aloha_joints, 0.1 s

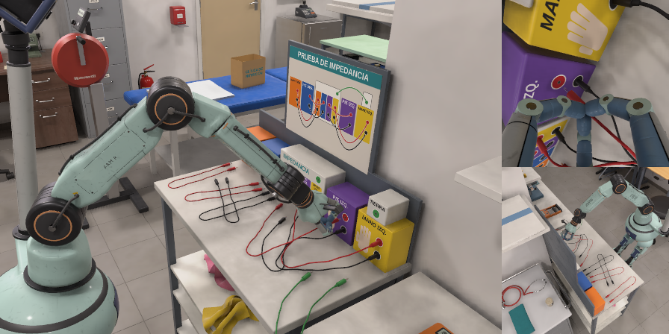R joints 19 34 93 73 17 100, 656 -171 946, 66 2 -75, -75 9 -66, 2, tips 0 -8 131, 8 3 133, -9 3 133. Torso joints 258. Camera -59 -963 1677, 44 77 -47, 87 -49 1
[0.334, 0.591, 1.625, 1.278, 0.288, 1.741, 0.01, 0.000, -0.008, 0.131, 0.008, 0.003, 0.133, -0.009, 0.003, 0.133, 0.258]

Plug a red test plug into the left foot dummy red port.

[0.348, 0.614, 1.580, 1.244, 0.342, 1.771, 0.00, 0.000, -0.007, 0.131, 0.003, 0.001, 0.129, -0.004, 0.002, 0.129, 0.258]
